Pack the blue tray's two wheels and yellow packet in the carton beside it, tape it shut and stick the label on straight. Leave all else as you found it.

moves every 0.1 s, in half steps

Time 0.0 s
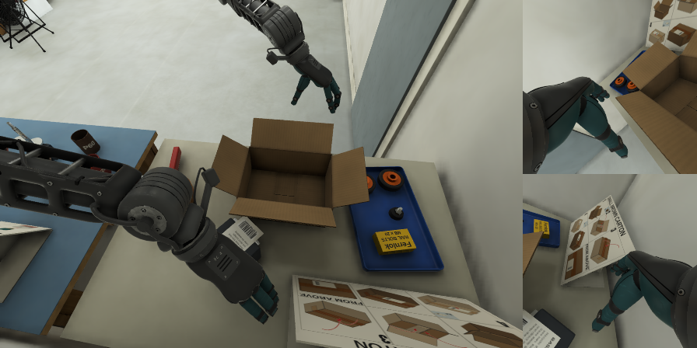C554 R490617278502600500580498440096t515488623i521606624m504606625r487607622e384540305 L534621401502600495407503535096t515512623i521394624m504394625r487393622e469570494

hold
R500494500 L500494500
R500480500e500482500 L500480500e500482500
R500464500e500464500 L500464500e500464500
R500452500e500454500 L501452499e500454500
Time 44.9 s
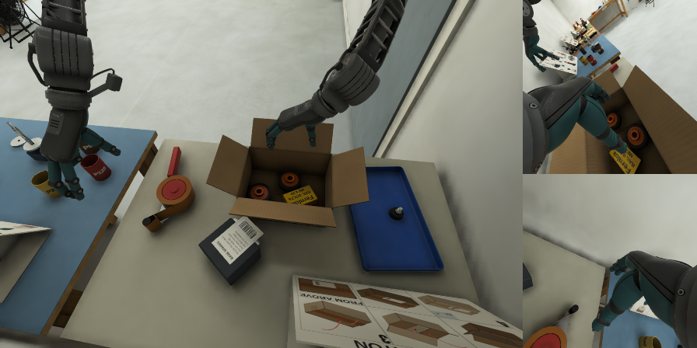C554 R410602328500600498466498406096t515488623i523606624m506606625r490540569e388532436 L516622367500600501599500487092t515507624i521400626m504400625r488399621e580552436

R502502502500498500500 L504500498500500502500t500495500i500505500m500506500r500507500
R512506508498488500500 L522496494500498510500t500489500i500511500m500512500r500513500
R524514516496476498500 L544492487500492520500t500489500i500511500m500512500r500513500
R536522524492462496500 L566490483500488528500t500490500i500510500m500512500r500513500
R544526525492454496500 L578488477500486534500t500490500i500511500m500512500r500512500
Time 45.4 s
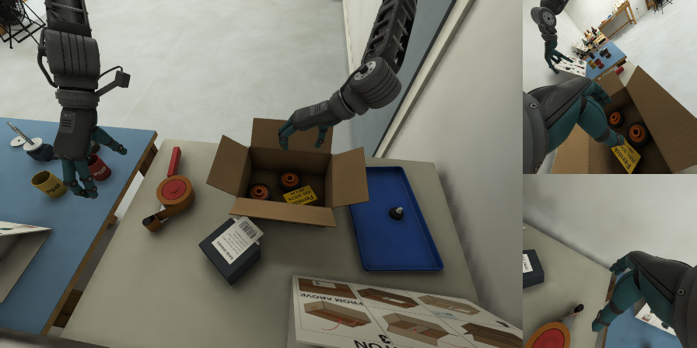C554 R415604331502600495482496402096t515488623i523606624m506606625r490540566e384528437 L524621365487599500599513492067t515495625i521413626m504413625r488414621e586549438

R548526527492452496500 L588488473498484538500t500490500i500510500m500512500r500512500e524486510
R548526527490450496500 L590488473499482540500t500491500i500511500m500512500r500512500e512492506
R548528531490450496500 L588492477501480542500t500491500i500511500m500505500r500505500e506498498
R550530529490450496500 L590494475501480540500t500490500i500506500m500505500r500504500e504502488
R552530527490450496500 L592500475498478536500t500497499i500504499
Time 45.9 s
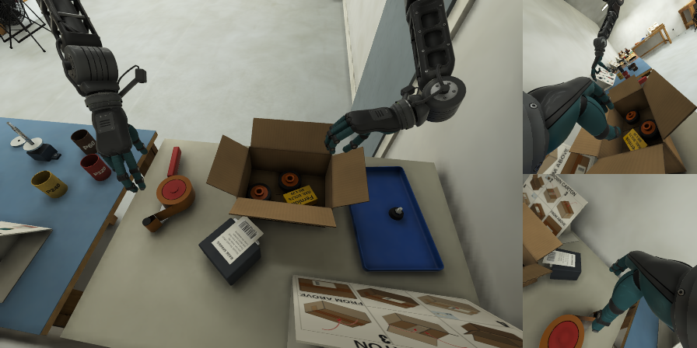C554 R428612338508599489527487405096t515488623i523606624m506606625r490540566e374521432 L547618358453588494587548508037t515480625i521429626m504428626r488428621e590548438

R550532527492450496500 L588510479498476532500t501485496i500511497m500508498
R552534529492450496500 L584522485498472526500t500495499i500504499m500502499
R556536529492450496500 L582534489500468518500t501485497i500507499m500503499
R564540533492448496500 L576546497502464510500t499505502i500495502m500497501
R568544531492450496500 L568554501502460502500i500495501m500498501
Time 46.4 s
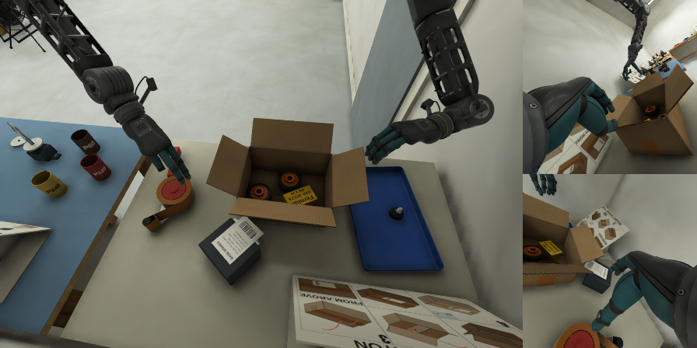C554 R443621346517598487566479428096t515488623i523606624m506606625r490540566e367522416 L568624354439576478570565529018t516467623i521436624m504433624r488430621e589550432

R572548529494452496500 L556560507502458494500
R578552527494456496500 L544564511504460488500e470510514
R580548517494466498500 L514562514506466486500e460512519
R578544511498476500500 L486558514504472488500
R566534503500488500500 L470544512502484492500
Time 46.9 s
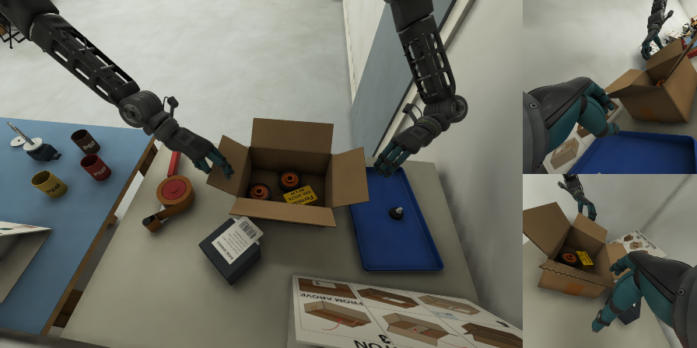C554 R464634353523597488586474457096t515488623i523606624m506606625r490540566e372534398 L576640356455581462561559553029t514475625i521431625m504431625r488430621e581552434

R550522497500494500500 L468528506
R528510500 L480512502500498498500
R510504498
hold
hold
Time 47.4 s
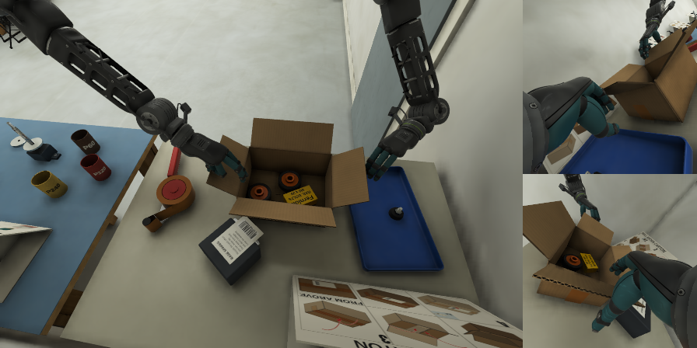C554 R470637352523597489588474459096t515488623i523606624m506606625r490540566e376538395 L572644357458582461560557555029t515475625i521431625m504431625r488430621e577553435

R506490498500502498500 L494490498
R512478496 L486480500
R520468496 L480472502502500502500
R528462494 L474464504
R540454493 L462452504
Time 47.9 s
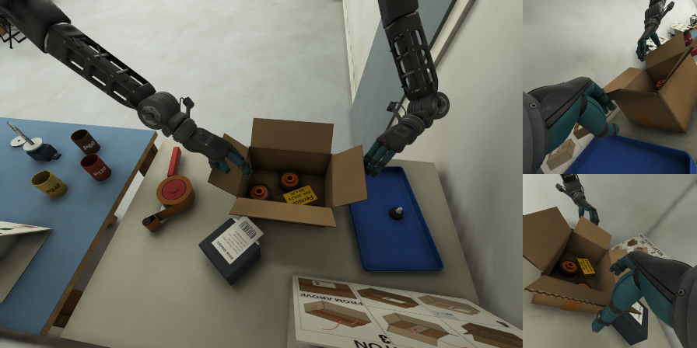C554 R474632351524597489587474458096t515488623i523606624m506606625r490540566e375537394 L569639357457582462560557556029t515475625i521431625m504431625r488430621e576551442

R550448493 L450446509
R558454491 L436456509
R564468489 L426470511i500498501e465488540
R562482489500500502500 L424486513e460492531
R558492491502500502500t500502501e534526470 L430498515
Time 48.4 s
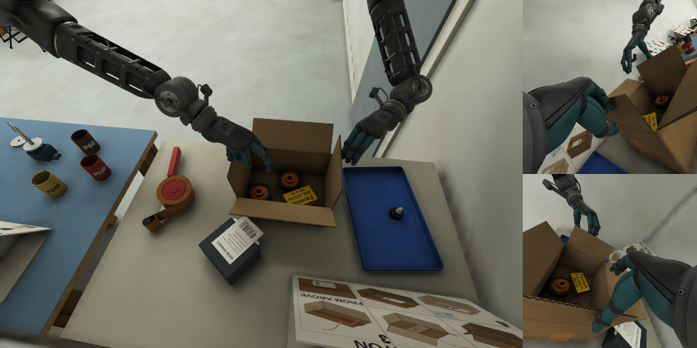C554 R488622349524597489587474458096t515487623i523606624m506606625r490540566e380541388 L553629359457582462560557556029t514476625i521432625m504431625r488430621e569547454

R552500491504500504500e536524470 L438514517i501498500e486494512
R544508489504500506500t501502501e538522472 L444526521e494498504
R542516491504500510500 L458530521e490500500
R542522489504500512500t501504501 L466528518e494502498
R542528489506500512500 L474524514e502502496
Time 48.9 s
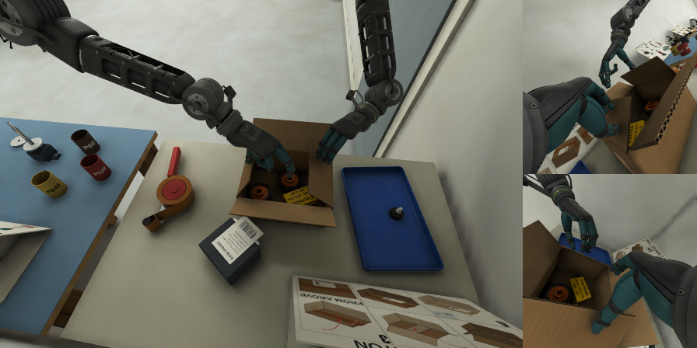C554 R501625347516598492589482457096t515485622i523606624m506606625r490540566e391548381 L539634364457582461560558556030t512475624i521430626m504431625r488430621e565546455

R538536490506500512500t501505502 L480522512500502500500t504501500i500501500e504504494
R532542490506500512500t500507503 L482520508t507502501e498506494
R530546492506500512500 L484516508t508502501e494506494
R524548492506500512500t499508502 Lt509504501
R518548492504500512500t499508502 Lt507505501
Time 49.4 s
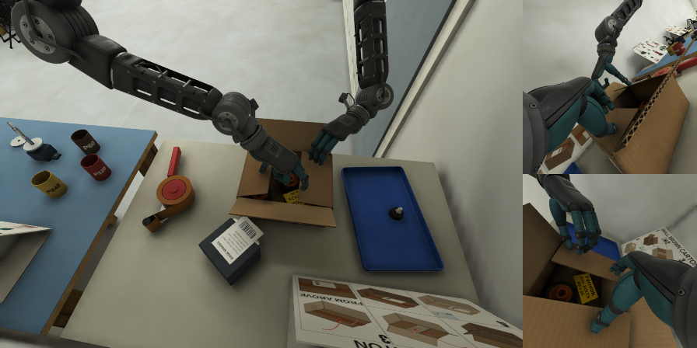C554 R509636345504600498590495456096t516486622i523606624m506606625r490540566e405553374 L535637366457582462561557555026t514472624i521431626m504431625r488430621e565547455

R512538496502500508500 Lt506506501
R504526500502500504500t499507502
R498518500t499506502 Lt502505501
R500512500m501500500 Lt498502501
Rt499504501 Lt496499500
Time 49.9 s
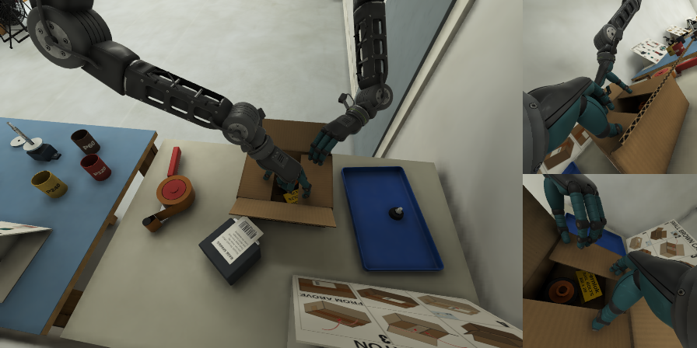C554 R511642344500600500590500456096t515489623i523606624m506606625r490540566e410554373 L535638366457582462560557555033t519479625i521431626m504431625r488430621e565547454

Lt496497500
R498504502 Lt497497499
Rt499503501
hold
Rt500502501
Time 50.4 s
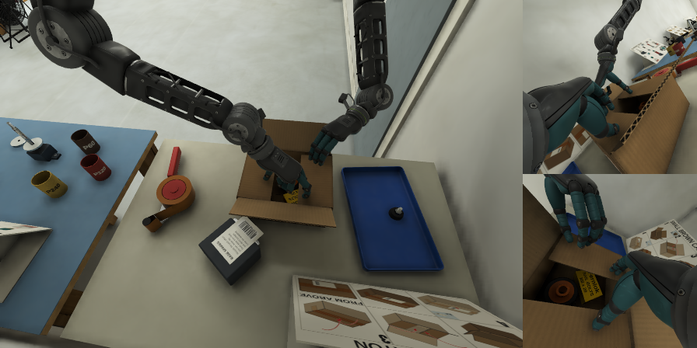C554 R511642344500600500590500456096t515489624i523606624m506606625r490540566e410554373 L535637366457582462560558555029t515475624i521431626m504431625r488430621e565547454

Rm501500501
L500492502
L500470504
Rt499501500 L500448516500502500500
Rm501500500 L498434536500508500500
